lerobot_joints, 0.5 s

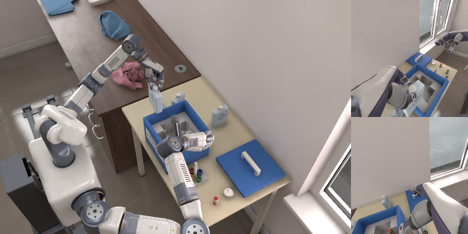R joints 87 42 -70 122 -136 81 -54, 576 -63 362, 40 63 -66, 85 -53 0, 96, tips 15 -12 123, 21 106 124, 4 106 125, -13 107 122, -28 104 102. L joints 69 47 -25 93 92 -99 22, 541 242 388, -24 -39 -89, -89 45 4, 8, tips 15 -30 124, 15 -62 125, 7 -45 62, -10 -43 56, -22 -42 51. Torso joints 636. Base. Camera 62 -807 1557, 31 56 -77, 87 -49 -1
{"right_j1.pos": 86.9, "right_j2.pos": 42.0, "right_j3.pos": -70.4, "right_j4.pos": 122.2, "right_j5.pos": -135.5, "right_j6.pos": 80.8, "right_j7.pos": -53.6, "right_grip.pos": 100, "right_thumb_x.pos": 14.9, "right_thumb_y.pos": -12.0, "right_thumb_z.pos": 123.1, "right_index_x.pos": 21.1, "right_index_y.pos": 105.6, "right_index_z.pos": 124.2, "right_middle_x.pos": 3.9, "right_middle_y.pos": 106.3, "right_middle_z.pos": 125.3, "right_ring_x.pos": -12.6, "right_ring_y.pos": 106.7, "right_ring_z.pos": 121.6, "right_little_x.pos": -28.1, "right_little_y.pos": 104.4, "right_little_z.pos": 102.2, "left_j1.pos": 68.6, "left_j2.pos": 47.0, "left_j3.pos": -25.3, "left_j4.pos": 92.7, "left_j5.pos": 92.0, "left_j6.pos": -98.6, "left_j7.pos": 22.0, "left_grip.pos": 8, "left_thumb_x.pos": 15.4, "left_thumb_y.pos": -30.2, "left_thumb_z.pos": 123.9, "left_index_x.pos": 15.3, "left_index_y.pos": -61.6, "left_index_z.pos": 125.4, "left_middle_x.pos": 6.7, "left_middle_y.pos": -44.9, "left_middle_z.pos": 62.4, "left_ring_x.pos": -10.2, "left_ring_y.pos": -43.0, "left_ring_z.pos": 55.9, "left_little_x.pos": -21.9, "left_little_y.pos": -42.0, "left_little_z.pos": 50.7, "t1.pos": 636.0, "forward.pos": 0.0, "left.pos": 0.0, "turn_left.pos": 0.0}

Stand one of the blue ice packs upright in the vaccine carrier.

{"right_j1.pos": 86.9, "right_j2.pos": 42.0, "right_j3.pos": -70.4, "right_j4.pos": 122.2, "right_j5.pos": -135.6, "right_j6.pos": 80.9, "right_j7.pos": -53.6, "right_grip.pos": 100, "right_thumb_x.pos": 14.9, "right_thumb_y.pos": -12.0, "right_thumb_z.pos": 123.1, "right_index_x.pos": 21.1, "right_index_y.pos": 105.6, "right_index_z.pos": 124.3, "right_middle_x.pos": 3.9, "right_middle_y.pos": 106.3, "right_middle_z.pos": 125.3, "right_ring_x.pos": -12.6, "right_ring_y.pos": 106.7, "right_ring_z.pos": 121.6, "right_little_x.pos": -28.1, "right_little_y.pos": 104.3, "right_little_z.pos": 102.2, "left_j1.pos": 64.9, "left_j2.pos": 40.1, "left_j3.pos": -31.3, "left_j4.pos": 103.9, "left_j5.pos": 84.9, "left_j6.pos": -93.0, "left_j7.pos": 31.5, "left_grip.pos": 0, "left_thumb_x.pos": 20.5, "left_thumb_y.pos": -61.5, "left_thumb_z.pos": 110.1, "left_index_x.pos": 22.2, "left_index_y.pos": -29.7, "left_index_z.pos": 109.5, "left_middle_x.pos": 6.7, "left_middle_y.pos": -44.4, "left_middle_z.pos": 62.8, "left_ring_x.pos": -10.3, "left_ring_y.pos": -43.3, "left_ring_z.pos": 55.8, "left_little_x.pos": -21.3, "left_little_y.pos": -41.3, "left_little_z.pos": 51.0, "t1.pos": 636.1, "forward.pos": 0.0, "left.pos": -0.2, "turn_left.pos": 0.0}
